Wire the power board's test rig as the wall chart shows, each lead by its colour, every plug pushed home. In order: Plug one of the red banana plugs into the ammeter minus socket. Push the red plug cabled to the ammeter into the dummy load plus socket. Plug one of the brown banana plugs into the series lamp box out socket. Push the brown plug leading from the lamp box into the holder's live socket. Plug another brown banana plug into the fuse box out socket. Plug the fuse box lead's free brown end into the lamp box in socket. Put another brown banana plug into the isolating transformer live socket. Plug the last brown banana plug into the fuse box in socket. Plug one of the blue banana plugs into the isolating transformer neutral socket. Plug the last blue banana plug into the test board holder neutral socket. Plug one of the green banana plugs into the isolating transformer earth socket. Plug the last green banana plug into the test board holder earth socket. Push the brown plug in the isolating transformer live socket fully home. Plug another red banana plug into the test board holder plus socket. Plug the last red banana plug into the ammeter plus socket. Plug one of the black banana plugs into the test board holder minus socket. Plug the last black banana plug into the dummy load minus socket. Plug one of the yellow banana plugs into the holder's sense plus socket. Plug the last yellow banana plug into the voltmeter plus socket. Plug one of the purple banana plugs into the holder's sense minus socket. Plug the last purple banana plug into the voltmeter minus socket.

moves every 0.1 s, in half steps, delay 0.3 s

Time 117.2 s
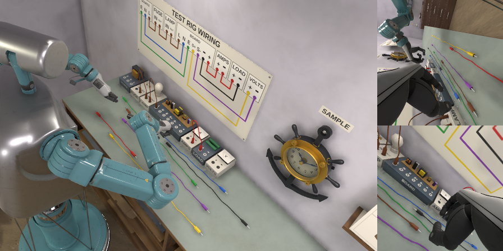C547 R503750463505600504579494561010t518530606i517565608m506543574e505714376 L442746517543583536434501575016t515475624i515432626m506457574e340715537

hold
hold
hold
hold
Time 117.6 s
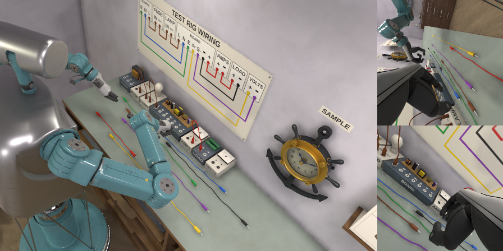C547 R503750462505600504579494561010t518530606i517565608m506543574e505714376 L442746516543583537434500575016t515475624i515432626m506457574e339715537

R501512502 L493504496
R503524503 L486508490
R507542506 L484508488500500502500
R510558509 L488508489
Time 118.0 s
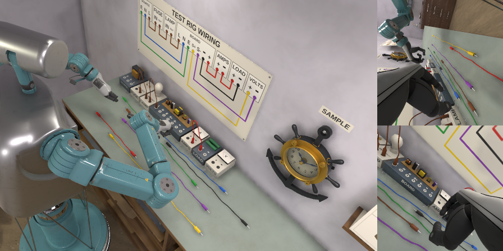C547 R503750462505600504579494561010t518530606i517565608m506543574e505714376 L442746516543583537434501575016t515475624i515432626m506457574e339715537

R512566509
R512564509 L497502497
R509550506
R505532503
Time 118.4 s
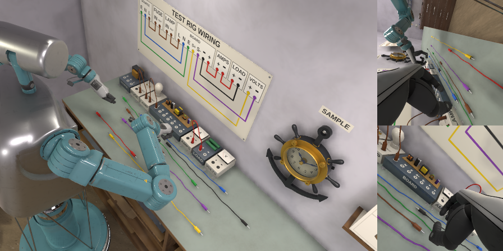C547 R504758464505600504579494561010t518530606i517565608m506543574e503718376 L439747514542583537434500575016t515475624i515432626m506457574e337715537

R503516503
hold
hold
hold
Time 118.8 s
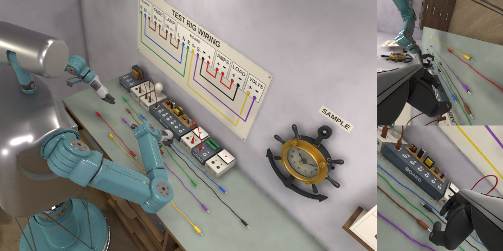C547 R506769465505600504579494561010t518530606i517565608m506543574e501722376 L439748514542583537434500575016t515475624i515432626m506457574e337715537

R500516498500502500500
R499534498e496506499
R499546498
R498548500500502500500
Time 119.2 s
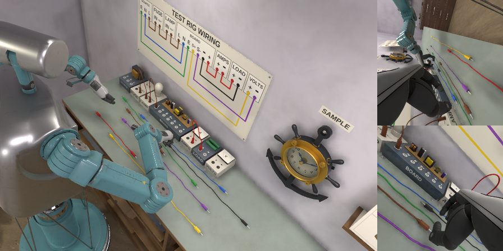C547 R506770465505600504579494561010t518530606i517565608m506543574e501722376 L439748514542583537434500575016t515475624i515432626m506457574e337715537

R499542498
R498528500
R500518500
R500512500
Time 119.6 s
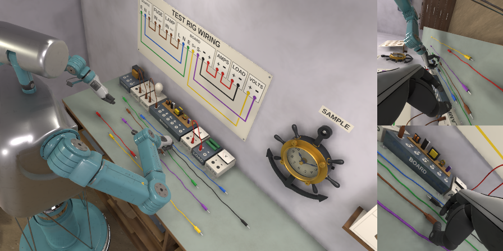C547 R506779465505600503580494560010t518530606i517565608m506543574e499725376 L439748514542583537434500575016t515475624i515432626m506457574e337715537

R502508500
hold
hold
hold
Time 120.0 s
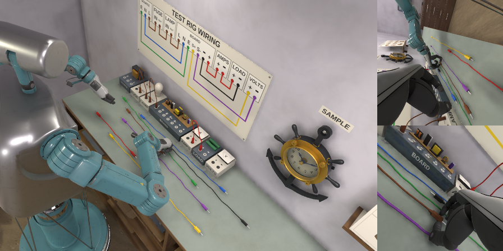C547 R506782465505600504580494560010t518530606i517565608m506543574e498727376 L439748514542583537434500575016t515475624i515432626m506457574e337715537

Rt500505501i501495500
Rt500505500
Ri500495500
R502504499i500495500
Ri500495500
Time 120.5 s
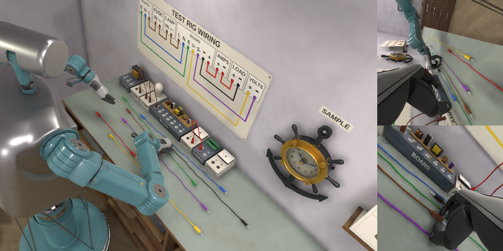C547 R506782465505600504580494560008t517530606i518562608m506543574e498727376 L439748513542583537434500575016t515475624i515432626m506457574e337715537

Rt500502500i500497500
Rt500500499i500498499
Rt501503498i501495497m500500497
hold
Ri501496498m500500497
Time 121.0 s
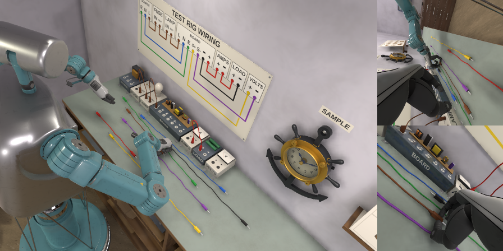C547 R506782465505600504580494560002t517533606i518558609m506543574e498727376 L439748514542583537434500575016t515475624i515432626m506457574e337715537

Rm500500497
Rm500500497
R500502500m500500497
R500500500
R500498500m500500497
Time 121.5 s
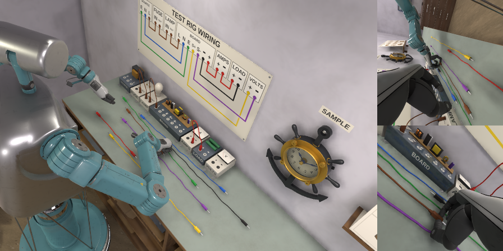C547 R506783465505600504580494560001t518534606i519557608m506543570e498727376 L439748514542583537434500575016t515475624i515432626m506457574e337715537

R500494500
R500488500
R500484500t500502499i501496498m500501499
R500480500
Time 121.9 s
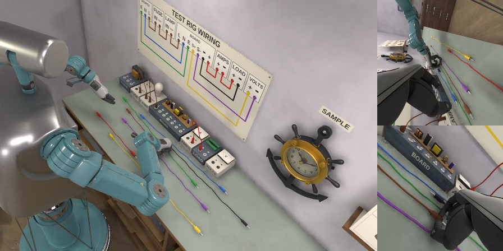C547 R506782465505600504580494560001t518534606i519557608m506543566e498727376 L439748514542583537434500575016t515475624i515432626m506457574e337715537

R497474503503500503500
R491466510507498506500
R483454520514498512500
R474444529519498517500e510486500
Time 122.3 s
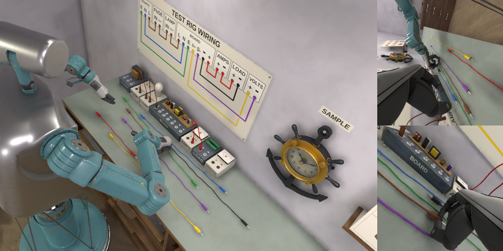C547 R506779465505600504580494560001t518535606i519556607m506544565e498726376 L439748514542583537434500575016t515475624i515432626m506457574e337715537

R469436536524496520500e510484500
R466432539527496523500
R463428540527496523500
R463430540527494523500
